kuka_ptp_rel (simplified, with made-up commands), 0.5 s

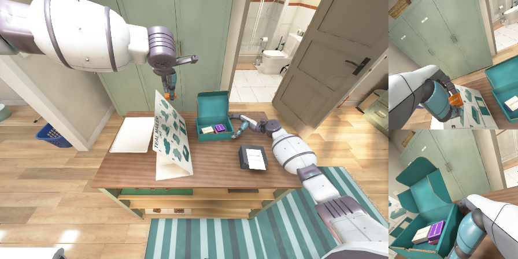R joints 32 35 -24 73 101 -49 -1, 741 -228 887, -7 86 -50, 100 8 -1, 119, tips 21 -21 146, 30 142 146, 6 141 148. L joints 118 40 -111 115 62 -78 97, 667 108 1194, 3 1 -100, -96 -29 -3, 31, tips 21 -31 153, 30 -82 155, 5 -83 155. Torso joints 567. Base. Head 0 47. Camera 109 0 1547, 68 0 -73, 0 -100 0

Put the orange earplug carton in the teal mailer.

L: PTP_REL {A1 -6.04, A2 -12.24, A3 -0.48, A4 -4.53, A5 -3.50, A6 -2.45, A7 10.48}
L: GRIP(16.0)
